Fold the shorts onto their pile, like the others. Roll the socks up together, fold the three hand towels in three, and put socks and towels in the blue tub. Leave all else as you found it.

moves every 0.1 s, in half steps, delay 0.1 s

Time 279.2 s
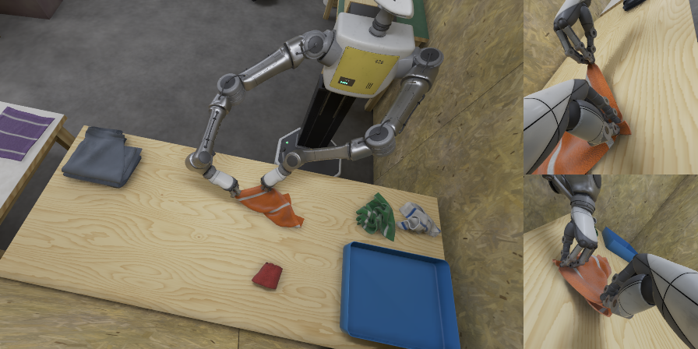C565 R493768350530594485583466456000t518549632i526555636m507560635r488551632e488701441 L533783365500600499587501550000t518455633i526442635m506443636r489448631e637694379

R508482507t505537477 L521462492496510511500t506459475
R511480508t505537477 L526446490495512513500t506459475
R511478508498500501500t505537477 L527440487493514514500t506459475
R509476509t505537477 L525442488493516514500t506459475
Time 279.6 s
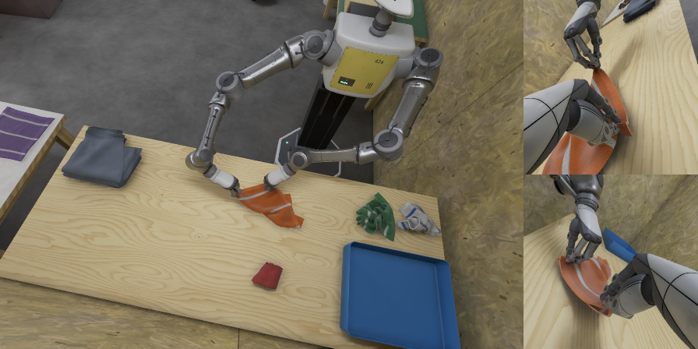C565 R494766350530594485583466456000t519549632i526555636m507560635r488551632e486700443 L536776363493600497589508544000t518455633i526442635m505443636r489448631e646694374

R508480507t505537477 L523452492496514511500t506459475
R504486505t505537477 L517464494497510508500t506459475
R504492503t505537477 L510478498t506459475
Rt505537477 L504492500t506459475
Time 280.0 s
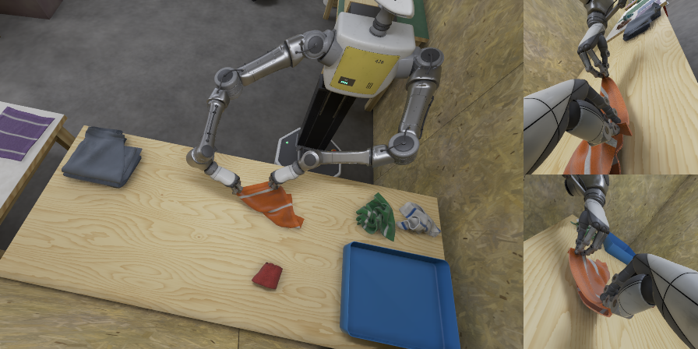C565 R495762351530594484583466456000t519549632i526555636m507560635r488551632e484698446 L540766360484599494592517535000t518455633i526442635m505443636r489448631e656691369

Rt505537477 Lt506459475
Rt505537477 Lt506459475
Rt505537477 Lt506459475
Rt505537477 Lt506459475
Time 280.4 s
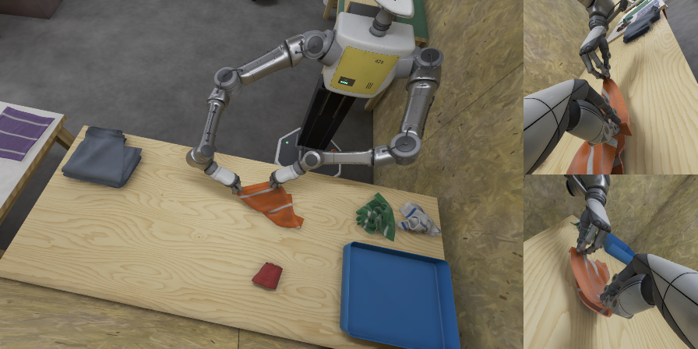C565 R495762351530594484583466456000t519549632i526555636m507560635r488551632e484698446 L540765360484599494592517535000t518455633i526442635m505443636r489448631e656691369

R505496502t505537477 Lt506459475
Rt505537477 L504498500t506459475
Rt505537477 Lt506459475
Rt505537477 Lt506459475
Rt505537477 Lt506459475
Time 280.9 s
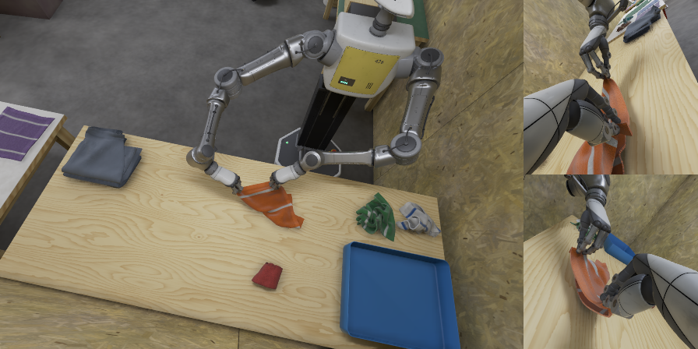C565 R495762351530594484583466456000t519549632i526555636m507560635r488551632e484698446 L541765360484599494592517535000t518455633i526442635m505443636r489448631e656690369

Rt505537477 Lt506459475
R504490505t505537477 L504492500501502502500t506459475
R506478508503500501500t505537477 L506478495501504502500t506459475
R511462515504500503500t505537477 L512458488502506504500t506459475e507456488
R516446521505500502500t505537477e483464517 L517440485503510505500t506459475
R522436523505498502500t505537477e483454517 L524428484503514507500t506459475
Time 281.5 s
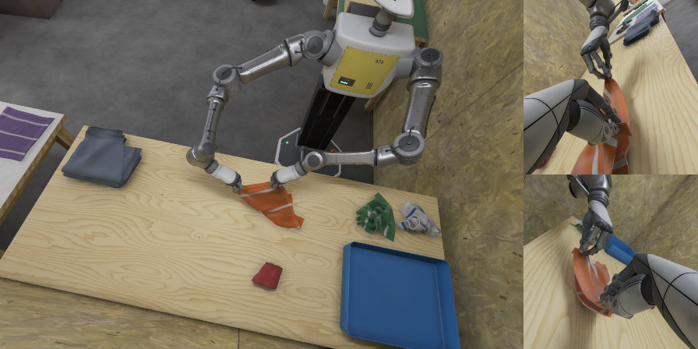C565 R496758353529595485584467456000t518549632i526555636m507560635r488551632e483695448 L541761358483598495593518532000t518455633i526442635m505443636r489448631e658686367

R525430521506498504500t505537477e486458518 L528424485505514506500t506459475
R529432519508500503500t505537477e489462519 L531428486504512505500t506459475
R531432519507500501500t505537477e491462513 L531428490504512505500t506459475
R531432519507498501500t505537477e493460508 L532428492503512505500t506459475
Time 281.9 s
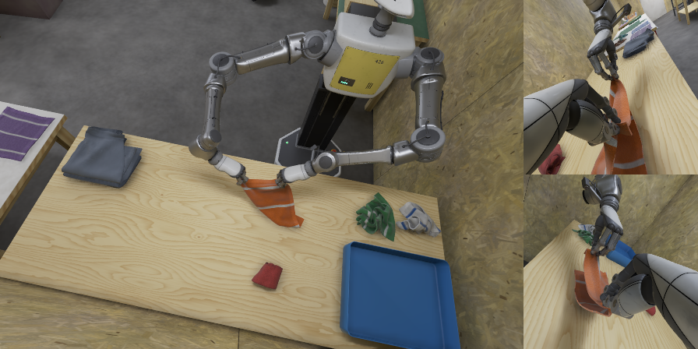C565 R502743357527596491584472454000t519549632i526555636m507560635r488551632e478682455 L547744355477597500595522523000t518454633i526442635m505443636r489448631e666667363

R531432519507498501500t505537477 L534428493503512505500t506459475
R534430515505498502500t505537477 L537430494504512503500t506459475
R534430515t505537477 L537430498501510502500t506459475
R535432514500496500500t505537477 L538430500501506502500t506459475
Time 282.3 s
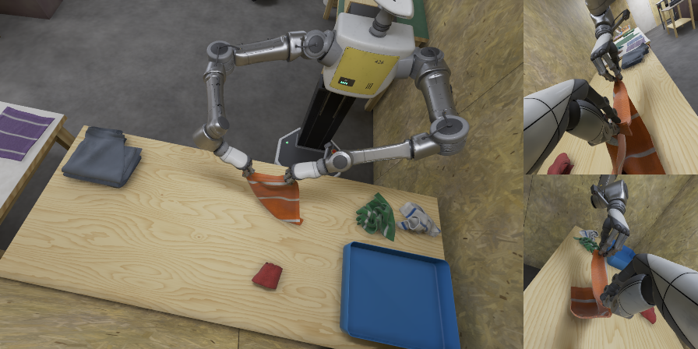C565 R507731361526597495585475454000t518549632i526555636m507560635r488551632e477676458 L553731353475597504596525516000t518454633i526442635m505443636r489448631e671655363

R537434513500494500500t505537477 L541432503500504500500t506459475
R541432512t505537477 L544432504500504500500t506459475
R544432510499496498500t505537477 L544434508500506500500t506459475
R545434512497494499500t505537477e502472499 L544436510499506498500t506459475
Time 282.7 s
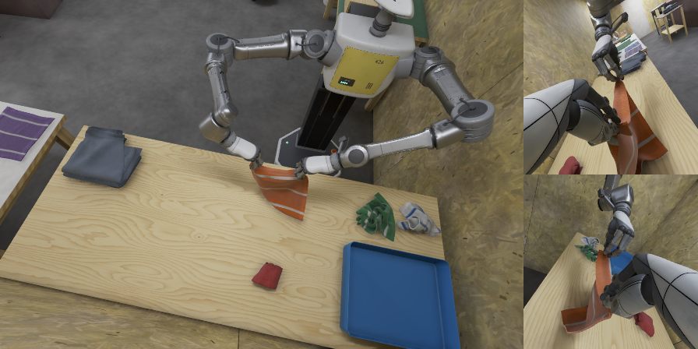C565 R516715363525597496587476457000t519549632i526555636m507560635r488551632e476668460 L562715353474596504596526512000t518454633i526442635m505443636r489448631e680635367

R546434509t505537477 L545436512499504498500t506459475
R546436509500496500500t505537477 L548436513500504500500t506459475
R548436508500496500500t505537477 L548438513498504501500t506459475
R550436507497496499500t505537477 L548438513498504501500t506459475
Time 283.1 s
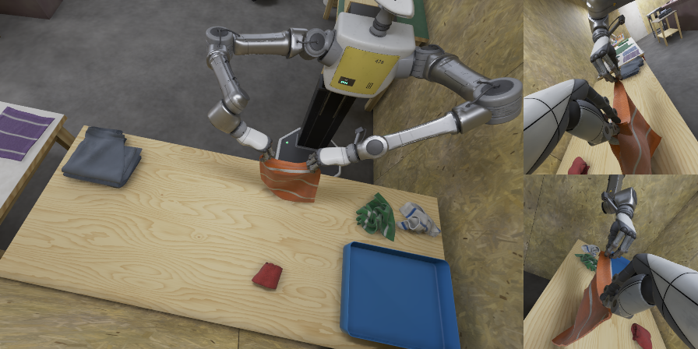C565 R525702365525597496588475460000t519549632i526555636m507560635r488551632e477662460 L571701355474596504596526508000t518454633i526442635m505443636r489448631e687619374

R549436506497496499500t505537477 L549440515499504498500t506459475
R545444506500496500500t505537477 L544446514499504498500t506459475
R536456505500496500500t505537477 L535456512500504500500t506459475
R524470504t505537477 L524472509t506459475
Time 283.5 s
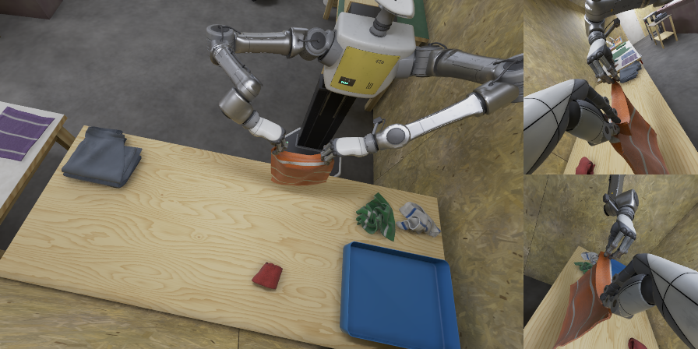C565 R534691366525597495589475463000t519549632i526555636m507560635r488551632e477660458 L580691357474596504596526506000t518454633i526442635m505443636r489448631e692609381

Rt505537477 Lt506459475
Rt505537477 L504496503t506459475
R501498502t505537477 Lt506459475
Rt505537477 Lt506459475
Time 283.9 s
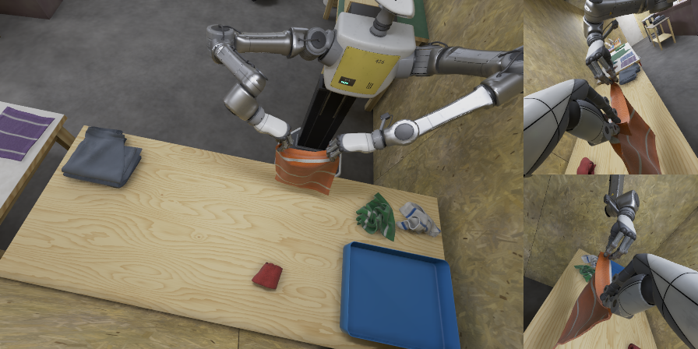C565 R536687366525597496590475464000t519549632i526555636m507560635r488551632e478659457 L583687358474596504596526505000t518454633i526442635m505443636r489448631e693605384

Rt505537477 Lt506459475
Rt505537477 Lt506459475
Rt505537477 Lt506459475
Rt505537477 Lt506459475
